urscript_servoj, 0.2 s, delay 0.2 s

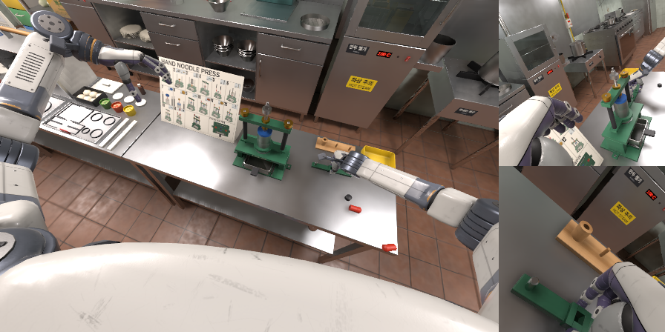R joints 50 42 -86 76 24 -43 75, 608 -282 785, 0 -1 -100, 99 -17 0, 12, tips 15 27 124, 16 64 125, 6 44 70, -10 40 62, -21 40 56. L joints 54 58 -33 67 116 -88 -44, 567 375 1143, -14 -42 -90, -59 76 -26, 90, tips 15 6 124, 20 -99 125, 4 -99 125, -12 -99 121, -28 -99 105. Torso joints 808. Base. Head 9 58. Camera 118 11 1505, 52 8 -85, 16 -99 0
servoj([0.8790, 0.7356, -1.4988, 1.3247, 0.4156, -0.7589, 1.3033]) # right
rq_move(224) # right
set_thumb([0.015, 0.027, 0.124]) # right
set_index([0.016, 0.064, 0.125]) # right
set_middle([0.006, 0.044, 0.070]) # right
set_ring([-0.010, 0.040, 0.062]) # right
set_little([-0.021, 0.040, 0.056]) # right
servoj([0.9506, 1.0078, -0.5770, 1.1709, 2.0307, -1.5315, -0.7741]) # left
rq_move(16) # left
set_thumb([0.015, 0.006, 0.124]) # left
set_index([0.020, -0.099, 0.125]) # left
set_middle([0.004, -0.099, 0.125]) # left
set_ring([-0.012, -0.099, 0.121]) # left
set_little([-0.028, -0.099, 0.105]) # left
set_torso([0.808])
set_base([0.000, 0.000, 0.0000])
set_head([0.1565, 1.0116])

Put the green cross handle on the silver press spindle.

servoj([0.9253, 0.7878, -1.4810, 1.4461, 0.4628, -0.8477, 1.2756]) # right
rq_move(255) # right
set_thumb([0.017, 0.048, 0.117]) # right
set_index([0.019, 0.044, 0.119]) # right
set_middle([0.006, 0.044, 0.066]) # right
set_ring([-0.010, 0.040, 0.058]) # right
set_little([-0.021, 0.040, 0.053]) # right
servoj([0.9485, 1.0093, -0.5762, 1.1726, 2.0319, -1.5308, -0.7748]) # left
rq_move(15) # left
set_index([0.021, -0.100, 0.125]) # left
set_base([0.000, 0.000, 0.0002])
set_head([0.1555, 1.0115])
